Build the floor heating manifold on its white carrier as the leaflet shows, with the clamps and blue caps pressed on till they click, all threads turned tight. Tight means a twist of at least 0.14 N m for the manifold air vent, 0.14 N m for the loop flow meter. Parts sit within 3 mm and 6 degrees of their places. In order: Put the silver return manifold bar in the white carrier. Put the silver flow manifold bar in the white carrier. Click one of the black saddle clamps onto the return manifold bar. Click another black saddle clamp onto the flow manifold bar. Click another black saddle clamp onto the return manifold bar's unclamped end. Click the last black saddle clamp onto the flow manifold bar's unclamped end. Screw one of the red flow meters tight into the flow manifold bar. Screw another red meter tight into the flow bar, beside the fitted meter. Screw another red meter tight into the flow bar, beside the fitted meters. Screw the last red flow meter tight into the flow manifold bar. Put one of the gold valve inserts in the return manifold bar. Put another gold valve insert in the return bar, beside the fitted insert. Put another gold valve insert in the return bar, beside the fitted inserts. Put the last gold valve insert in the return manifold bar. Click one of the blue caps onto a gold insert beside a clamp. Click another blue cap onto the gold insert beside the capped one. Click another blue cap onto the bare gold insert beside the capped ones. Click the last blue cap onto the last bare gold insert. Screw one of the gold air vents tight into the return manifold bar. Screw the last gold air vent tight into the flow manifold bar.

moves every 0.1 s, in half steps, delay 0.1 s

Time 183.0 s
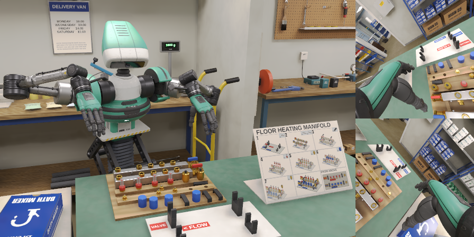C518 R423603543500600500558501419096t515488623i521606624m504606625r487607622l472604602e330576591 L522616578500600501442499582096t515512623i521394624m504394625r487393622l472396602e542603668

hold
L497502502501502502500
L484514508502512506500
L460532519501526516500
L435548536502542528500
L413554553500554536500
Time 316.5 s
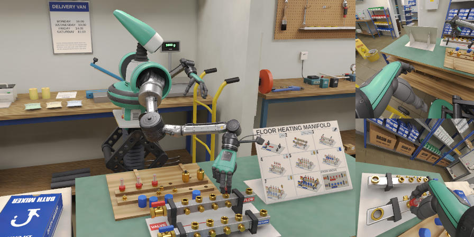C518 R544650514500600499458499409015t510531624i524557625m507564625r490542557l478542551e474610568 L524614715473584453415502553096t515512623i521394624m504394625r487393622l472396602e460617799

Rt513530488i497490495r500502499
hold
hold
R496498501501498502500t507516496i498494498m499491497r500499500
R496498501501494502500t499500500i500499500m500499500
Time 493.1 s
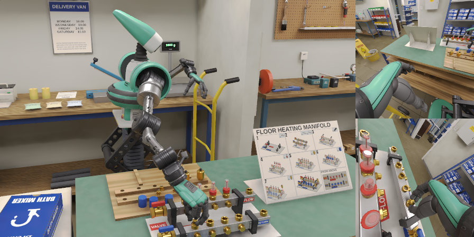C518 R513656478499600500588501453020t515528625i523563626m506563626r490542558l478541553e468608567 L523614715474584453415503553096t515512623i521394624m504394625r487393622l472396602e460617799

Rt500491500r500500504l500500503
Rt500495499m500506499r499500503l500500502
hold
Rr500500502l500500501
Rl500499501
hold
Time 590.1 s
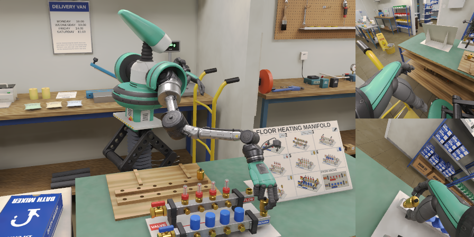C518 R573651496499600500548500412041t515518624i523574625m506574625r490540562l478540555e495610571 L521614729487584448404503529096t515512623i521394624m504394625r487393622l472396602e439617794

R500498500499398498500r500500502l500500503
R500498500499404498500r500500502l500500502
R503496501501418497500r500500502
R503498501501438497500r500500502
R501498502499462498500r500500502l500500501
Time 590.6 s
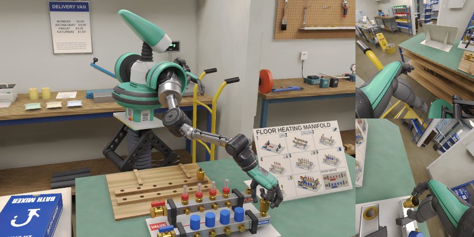C518 R573651496500600499596500470041t515518624i523575625m506575625r490540565l479539559e501605569 L521614729487584448404503529096t515512623i521394624m504394625r487393622l472396602e439617794

R500498500500482500500
hold
hold
hold
R498502501500502500500t500504500i500497500m500496500
R498502501500504500500t500505500i500496500m500495500
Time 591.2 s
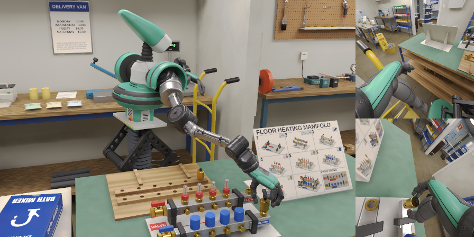C518 R573651496500600499598500478041t515518624i523575625m506575625r490540566l478539559e504603569 L521614729487584448404503529096t515512623i521394624m504394625r487393622l472396602e439617794

Rm500495500
R500500500500504500500t500504500i500496500m500495500
R500500500t500504500i500496500m500495500
R500500500500504500500m501500500
R500500500500510500500t499504500i500496500m500501499
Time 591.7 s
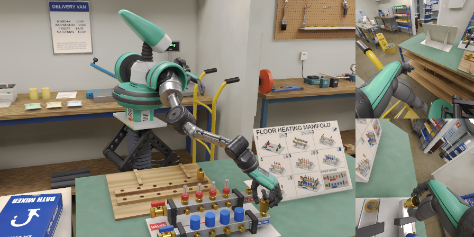C518 R573651496500600499597500475028t516525624i523568625m506568626r490540566l478539559e503604569 L522614729487584448404503529096t515512623i521394624m504394625r487393622l472396602e439617794

R498500501500520500500t500499500
R499500498500538500500t500506499i500499500m500495499
R499500498500558500500t502518495i499493498m500489497r500500497l501500498
R500500500500578500500t503526491i498489496m499486495
R500500500499590498500t503527490i498487496m499486495r500500497l501500497e471508500
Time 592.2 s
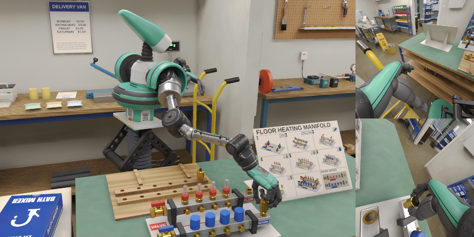C518 R573651496500600499583500445025t515527624i524567625m507568625r490540565l479539558e495609570 L522614729487584448404503529096t515512623i521394624m504394625r487393622l472396602e439617794

R500498500499596498500t503529489i498485495m499484494r500500497
R499498498500596500500t503530488r500500497l501500498
R501498497502598499500i498484495r500500497l500500498
R501498497500598500500r500500497l500500498
R499500498500598500500
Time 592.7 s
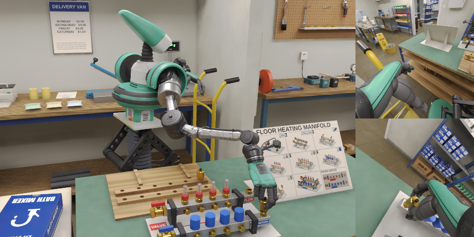C518 R574652496500600500522500402024t515528624i524566625m506567625r490540561l479539555e498609570 L522614729487584448404503529096t515512623i521394624m504394625r487393622l472396602e439617794

R499500498500594500500i497485495r500501497l500501498
R499500498500578500500
R496498498500556500500
R496498498500530500500r499501499l500501498
R496498498500512500500
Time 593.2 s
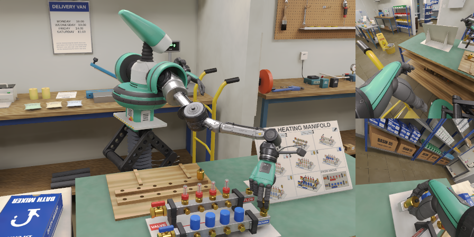C518 R574652496500600499448500415024t516528624i524566625m506567625r490541557l479541552e522599574 L522614729487584448404502529096t515512623i521394624m504394625r487393622l472396602e439617794

hold
Rr500502499
Rt501524492i499489497m500489496r500501499
R497496499498496501500t500509498i500496499m500496499r500499500
R497496499498490501500t500499500i500501500m500501500
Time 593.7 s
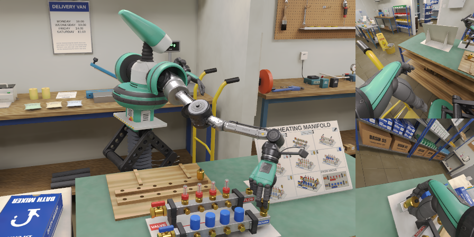C518 R574652496500600499445500416024t516527624i524566625m506566625r490543556l478541551e523599575 L522614729487584448404502529096t515512623i521394624m504394625r487393622l472396602e439617794

R498498501500472500500t500499500i499502500m500501500
R500500500502450499500t499499500i499503500m500502500e430530482
R500500500500424500500i500502500m500503500
R500498500500404500500t499495499i500505500m500506500r500500502l500499501
R498498501500396500500t499493499i500506500m500506500r500500504l500499503
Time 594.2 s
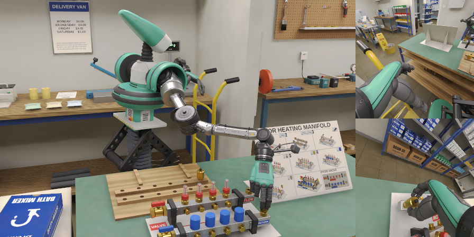C518 R573652496500600499493499400032t515523624i524570625m506570625r490541557l478541551e505607571 L521614729487584448404503529096t515512623i521394624m504394625r487393622l472396602e439617794

R498498501500394500500t500495500r500499503e425518495
R501498502499394498500r500499506l501499506
R501498502501394497500l501499504
R500496500501398497500t500501500r500500504l500500503
R500496500499402498500r500500502l500500502
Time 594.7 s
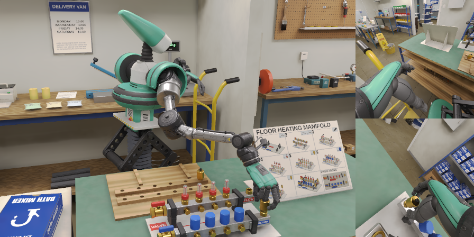C518 R573652496499600500576501435041t515518624i523575625m506574625r490540564l479539557e494608570 L521614729487584448404503529096t515512623i521394624m504394625r487393622l472396602e439618794

R503496501498418497500r500500502
R503498501501438497500
R500498500502462499500l501500501
R500498500500482500500
hold
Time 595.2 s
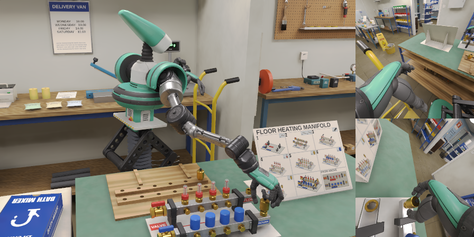C518 R573651496500600499597500477041t515519624i523575625m506574625r490540566l479539559e503603569 L522614729487584448404503529096t515512623i521394624m504394625r487393622l472396602e439618794

hold
hold
R500500500500502500500t500504500i500497500m501496500
R501498502t500505500i500496500m501495500
R500498500499504498500
R500498500t500504500i500496500m500495500
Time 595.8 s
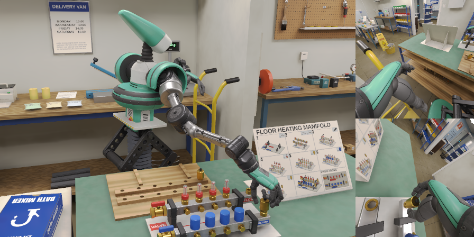C518 R573651496500600499597500477034t515522624i523572625m507571625r490540566l479539559e503603569 L522614729487584448404503529096t515512623i521394624m504394625r487393622l472396602e439618794

R500500500500504500500t500504500i500496500m500495500
R500500500500504500500m499500500
R500500500500510500500t500501500i500496500
R500500500500520500500t500499500m500501500
R500500500500538500500t500505499i500499500m500497499
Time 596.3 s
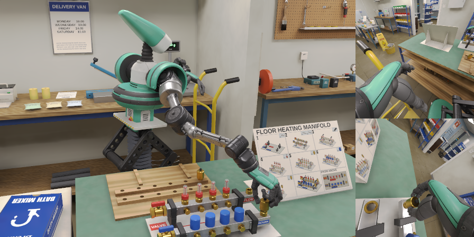C518 R573651496500600499596499472028t515525624i524567625m506569625r490540566l479539559e501604569 L522614729487584448404503529096t515512623i521394624m504394625r487393622l472396602e439618794

R500500500500558500500t501517496i499495499m500492498r500501498l500500498
R499500498502578499500t502522494i499492497m500489496r500500497
R500498500502590499500t502523493i498489497m500489496l500500497
R502498499500596500500t503525491i498487496m499487495r500500497
R502498499500596500500t503527489i498486495m499485494r500500497l501501498e522488497
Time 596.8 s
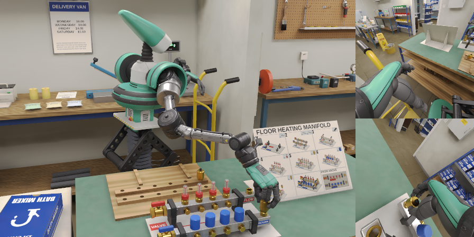C518 R573651496500600499561500420024t515528624i524567625m506568625r490540563l479539557e494609570 L521614729487584448404503529096t515512623i521394624m504394625r487393622l472396602e439618794

R499498498499598498500t503530488i498484495m499484494r500500497l501501498
R499498498499598498500r500500497l500501498
R499500498500598500500l500500498
R499500498501594502500r500501497l500500498
R499498498501578502500t502527490i498487496m500487495l500501498
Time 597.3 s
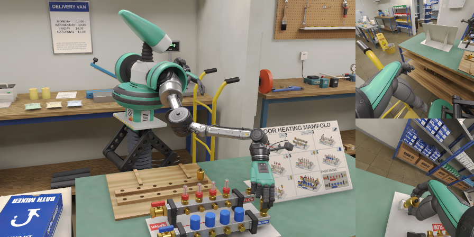C518 R574651496500600499478499402023t516528624i524566625m505567625r490540559l479540554e511603571 L522614729487584448404503529096t515512623i521394624m504394625r487393622l472396602e439617794

R497498499500556500500t501521493i498490497m500490496r500501498l500501498
R496496498500530500500
R496496498500512500500r499501499
Rt501525491i498488496m500489495
Rt502529490i498487496m500487495r500501499
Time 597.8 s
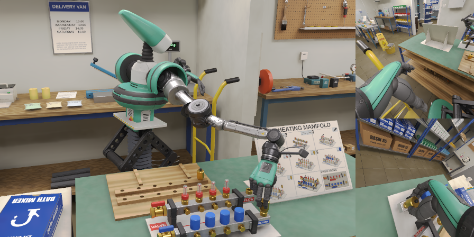C518 R574651496500600499445499416024t516527624i524566625m506567625r490541557l478541551e523598574 L522614729487584448404502529096t515512623i521394624m504394625r487393622l472396602e439618794

Rt501523492i498489497m500490496
R497496499500496500500t500508498i499497499m500497499
R498498501500490500500t500499500i500501500m500501500r500499500
R498498501500472500500t500499500i500502500m500502500
R498500501500450500500t499499500i500502500m500502500e428530478
R500500500500424500500t499498500i500502500m500503500
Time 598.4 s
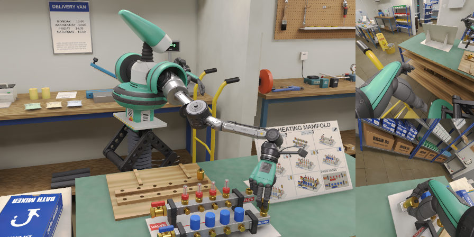C518 R573651496500600499457499410029t516524624i524568625m506568625r490541556l478541551e515602572 L522614729487584448404503529096t515512623i521394624m504394625r487393622l472396602e439618794

R500498500500404500500t499494500i500505500m500506500r500500501l500499501
R500498500499396498500t499494500i500506500r500500504l501498503
R498498501499394498500r499501505l500498505
R499498503499394498500t500499500r500499506e443508497
R501496502499394498500
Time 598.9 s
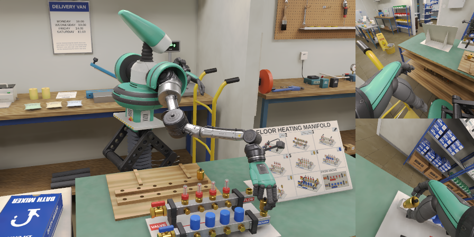C518 R573652496499600499539500408041t515518624i524574625m506574625r490541561l478539555e494608570 L521614729487584448404503529096t515512623i521394624m504394625r487393622l472396602e439618794

R500496500499398498500m501501500r500499503l501500502
R499498498501402497500r500500502
R502496499501418497500r500500502l501500502
R503496501501438497500l500500502
R501496502499462498500r500500501
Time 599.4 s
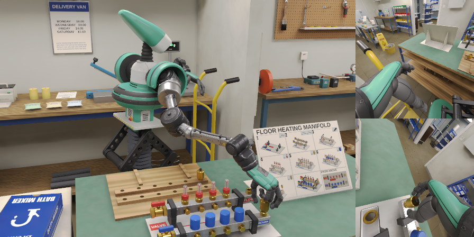C518 R573651496500600499594500466041t515519624i524575625m507575625r490540565l479539558e501604569 L521614729487584448404503529096t515512623i521394624m504394625r487393622l472396602e439617794

R500498500499482498500
hold
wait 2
Rt500502500i500499500m500499500
R500500500500502500500t500505500i500496500m500496500
R498500501500504500500
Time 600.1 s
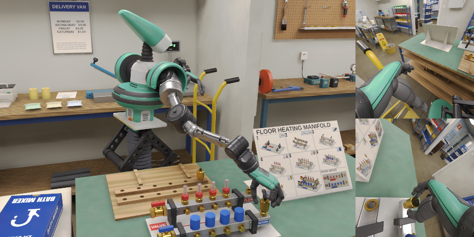C518 R573651496500600499597499478040t515520624i524574625m507575625r490540566l479539559e503602569 L522614729487584448404503529096t515512623i521394624m504394625r487393622l472396602e439617794

R498500501500504500500t500504500i500496500m500496500
R500498500498504501500t500504500i500496500m500496500
R500498500500504500500t500504500i500496500m500496500
R500500500500510500500t500504500i500496500m500496500
R500500500500520500500t500499500i500496500m500501500
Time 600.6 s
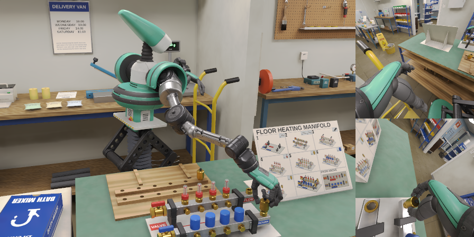C518 R573651496500600499596499474028t515525625i524568625m507569625r490540566l479539559e501604569 L522614729487584448404503529096t515512623i521394624m504394625r487393622l472396602e439617794

R500500500500538500500t501507498i500498499m500497499
R500500500500558500500t502520494i499493498m499491497r500500498l500500498
R500500500500576500500t504532489i498487496m499485495r500500497l501500497e469528508
R500500500500590500500t504532487i498485495m499484493
R502500499501596497500i498484495m499484494r500500497l501501497
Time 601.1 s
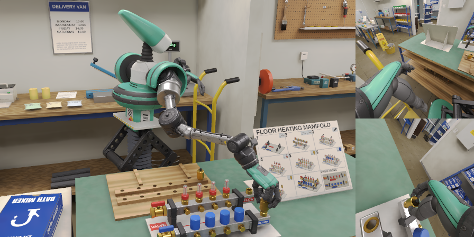C518 R573651497499600499573500432024t515528624i524566625m506568625r490540564l479539557e494609570 L521614729487584448404503529096t515512623i521394624m504394625r487393622l472396602e439617794

R501500497500598500500t503531488m499483494r500500497
R501498497500598500500i497484495l500500498
R501500497500598500500r500500497l500500498
R499500498500596500500
R499500498500594500500t503532487r500501497l500501498
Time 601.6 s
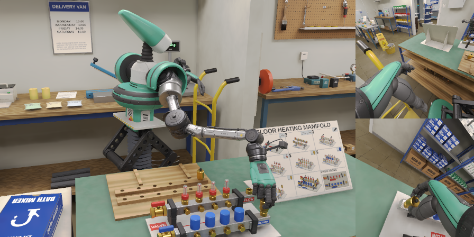C518 R574651496500600499504499400023t515528624i524566625m505567625r490540560l479540554e502608571 L522614729487584448404503529096t515512623i521394624m504394625r487393622l472396602e439617794

R498500497500578500500
R496498498501558502500
R494498499501532502500r499501499l500501499
hold
hold
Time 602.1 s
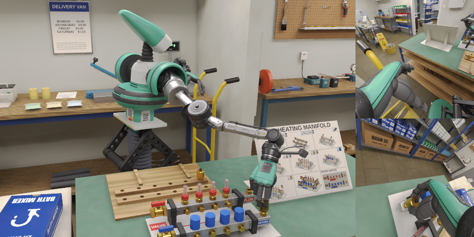C518 R574651496500600499446499416023t515528624i524566625m505567625r490541557l478541552e523599575 L522614729487584448404502529096t515512623i521394624m504394625r487393622l472396602e439617794

Rr500501499
R497498499t502525491i498488496m501489495
R497498499500496500500t500509498i499496499m500496499
R497498499500492500500t499500500i500501500m500501500r500499500
R497498499500472500500t499499500i500502500
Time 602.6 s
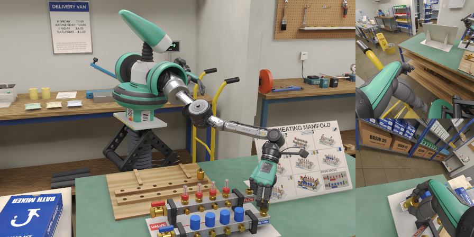C518 R574651496500600499447499415025t516526624i524566625m505567625r490542556l478542551e522599574 L522614729487584448404502529096t515512623i521394624m504394625r487393622l472396602e439617794

R498500501500450500500t499499500i500502500m500502500e426534479
R497500499500424500500t499499500i500502500m500503500
R500498500500404500500t500495499i500505500m500506500r500500502l500499501
R500498500502394499500t499493499i500507500m500506500r500500504
R500498500501392497500i500505500m501504500r500499503l501498505e423520496
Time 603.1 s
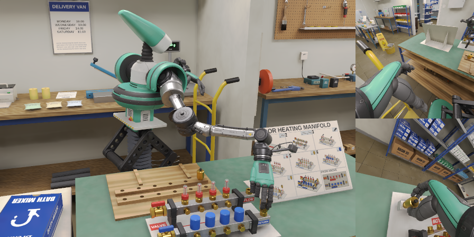C518 R573652496499600500502500400035t516522624i524571625m505572625r490541558l478541552e501609571 L521614729487584448404503529096t515512623i521394624m504394625r487393622l472396602e439618794

R500496500499392498500t500498500r500499506l500500504
R498494501499394498500l500499503
R500494500501398497500r500500504l500500502
R499496498499402496500
R502494499497418495500r500500502l501500502
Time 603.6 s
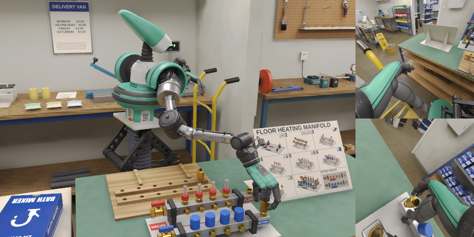C518 R573652497498600500576502435041t515518624i524575625m506575625r490540564l478539556e495609570 L521614729487584448404503529096t515512623i521394624m504394625r487393622l472396602e439617794

R500496500498438497500
R500496500499462498500l500500502
R500498500500482500500
hold
hold
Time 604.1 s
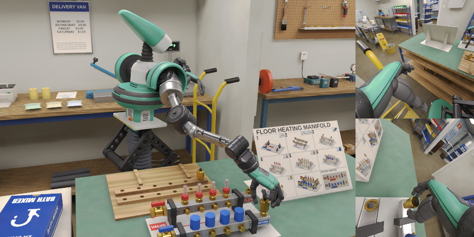C518 R573651496500600499598500478041t515518624i524575625m506575625r490540566l478540559e504603569 L522614729487584448404503529096t515512623i521394624m504394625r487393622l472396602e439617794

hold
Rt500504500i500496500m500495500
R500498500500502500500
R500498500500504500500t500504500i500496500m500495500
R500498500500504500500t500503500i500496500m500495500
R500498500500504500500t500503500i500496500m500495500
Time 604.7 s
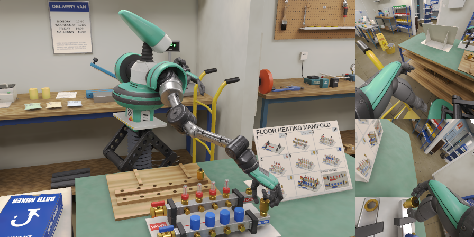C518 R573651496500600499597500476033t515522624i524570625m506569625r490540566l478540559e503603569 L522614729487584448404503529096t515512623i521394624m504394625r487393622l472396602e439617794

R500500500500504500500t500503500i500496500m500495500
R497500499500510500500t499503500i500496500m500500499
R497500499500520500500t499499500i500496500
R497500499500538500500t500501500i499500500m500497499
R500500500500558500500t501512498i499495499m500491498r500501498l501500499
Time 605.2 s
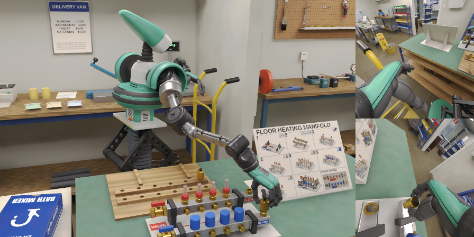C518 R573651496500600499594500465028t515524624i524566626m506568625r490540566l478540559e499606570 L522614729487584448404503529096t515512623i521394624m504394625r487393622l472396602e439617794

R499500498499578498500t502521494i498490497m500487496r500500497l501500497
R500500500499590498500t503528490i498486495m499484493r500500497
R500500500500594500500t503530489i498485495m499483493r500500497
R500500500502596499500t503530488i498484494m499482492r500500497l500500498
R501500497502598499500r500500497l500500498e542486501
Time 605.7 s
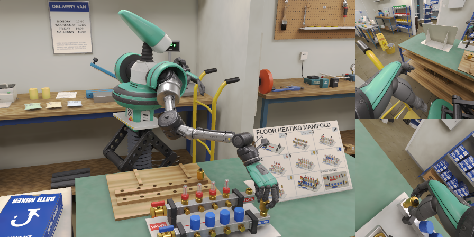C518 R573651496500600499546499411024t515527624i524566625m506566625r490540562l479540556e496609570 L521614729487584448404503529096t515512623i521394624m504394625r487393622l472396602e439617794

R501500497500598500500r500500497l500501498
R499500498500598500500i497485495m499483493r500500497l501501498
R500500500500594500500
R500500500500578500500t503531488r500501498l500501498
R499498498500558500500
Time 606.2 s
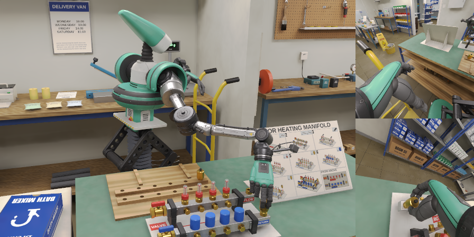C518 R574651496500600499464500407024t515527624i524565625m506566625r490540558l479541553e516602573 L522614729487584448404503529096t515512623i521394624m504394625r487393622l472396602e439618794

R499498498500532500500
Rr499501499l500501499
R497498499
hold
Rr500501499
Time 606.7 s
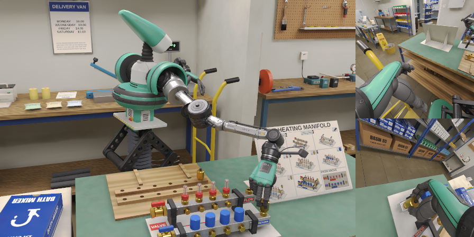C518 R574651496501600499446500416024t515527624i524565625m506565625r490541557l478542551e522599574 L522614729487584448404503529096t515512623i521394624m504394625r487393622l472396602e439618794

Rt503524492i498489496m500488495
R499498498500498500500t501508498i499496499m500496499
R499498498500492500500t500499500i500501500m500501500r500499501
R500500500500474500500t500499500
R501500502500450500500t500499500i500502500m500502500e429530480
R498500501500424500500t500499500i500502500m500502500
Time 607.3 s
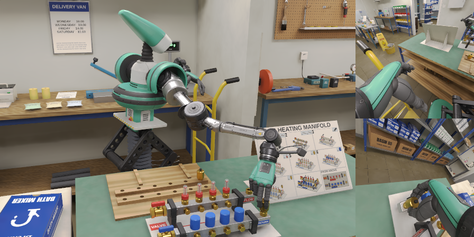C518 R574651496500600499463499407028t515524624i524567625m506567625r490541557l478542551e515602572 L522614729487584448404503529096t515512623i521394624m504394625r487393622l472396602e439618794

R498498501500406500500t500495500i500506500m500506500r500500501l500499501
R498498501500398500500t500494500i500508500m500507500r500499504l500500503
R501498502500396500500t500496500i500505500l500499504
R501500502500396500500r500500506l501498506e447508499
R501500502501396497500l501497504
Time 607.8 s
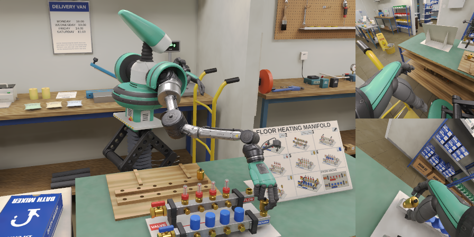C518 R573651496499600499548500412041t515519624i524574625m506575625r490540562l478541556e495609570 L521614729487584448404503529096t515512623i521394624m504394625r487393622l472396602e439618794

R500500500501398497500r500501503l500499502
R499500498501404497500i500501500r500500502l500500501
R500500500501420497500r500500502l500500502
R501500502501438497500l500500501
R501500502500462500500m501500500
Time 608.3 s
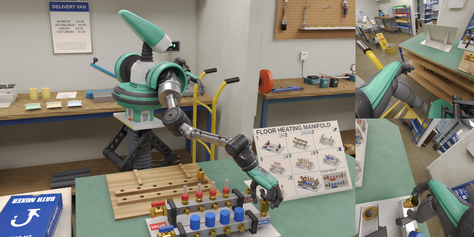C518 R573651496500600499596500470042t515518624i524575625m506575625r490540566l478539559e501604569 L522614729487584448404503529096t515512623i521394624m504394625r487393622l472396602e439618794

R501498502500482500500
Rl501500500
hold
hold
R500502500500502500500t500504500i500496500m500495500
R501502502500504500500
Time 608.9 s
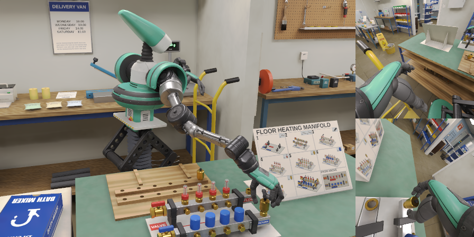C518 R573651496500600499598500478041t515519624i524575625m507575625r490540566l479539559e504603569 L521614729487584448404503529096t515512623i521394624m504394625r487393622l472396602e439618794

Rt500504500i500496500m500495500
R500498500500504500500t500503500i500496500m500495500
Rt500503500i500496500m500495500
R500500500500504500500t500503500i500496500m500494499
R500500500500510500500t500503500i500496500m500500499
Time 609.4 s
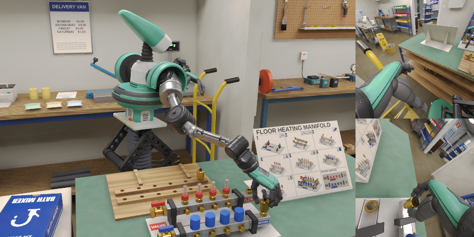C518 R573651496500600499597499475030t515524624i524569625m507568626r490540566l479539559e503603569 L521614729487584448404503529096t515512623i521394624m504394625r487393622l472396602e439618794

R499500498500520500500t500499500i500496500
R497500499500538500500i500496500
R500500500500558500500t500506499i499498499m499495499
R500500500500578500500t502520495i498492497m499490497r500500497l500500498
R499500498500590500500t503531489i497486495m499484494
